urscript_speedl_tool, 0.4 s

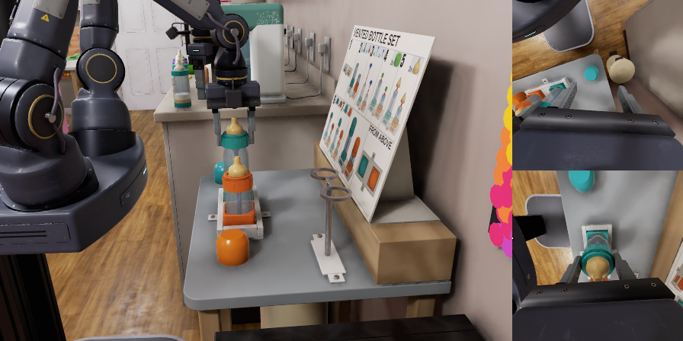R -55 270 899, 0 100 -1, 99 0 11, 59. L -125 200 1092, 0 100 0, 33 0 94, 77. Base. Camera 432, -1 36 93, 100 3 0

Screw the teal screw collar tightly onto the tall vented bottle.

speedl(in_tool([0.000, 0.000, 0.000, 0.00, 0.00, -0.12]), a=5) # right
rq_move(123) # right
speedl(in_tool([0.000, 0.000, 0.000, 0.00, 0.00, 0.00]), a=5) # left
rq_move(76) # left
set_base([0.000, 0.000, 0.000])
